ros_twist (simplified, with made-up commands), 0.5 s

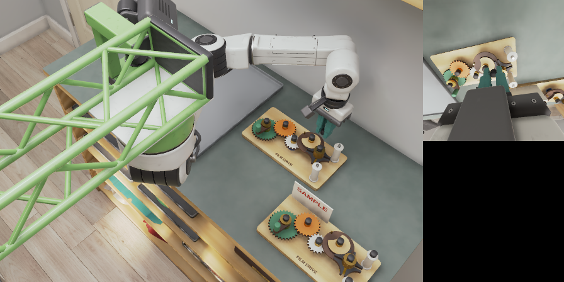R 803 -100 940, -1 0 -100, -3 -100 0, 15. Base. Camera 50 -431 1916, 42 43 -80, 70 -71 -2

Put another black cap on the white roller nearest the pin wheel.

twist: {linear: {x: 0.021, y: -0.084, z: -0.020}, angular: {x: 0.00, y: 0.00, z: 0.00}}
gripper: {position: 0.000}
cmd_vel: {linear: {x: 0.000, y: 0.000}, angular: {z: 0.000}}
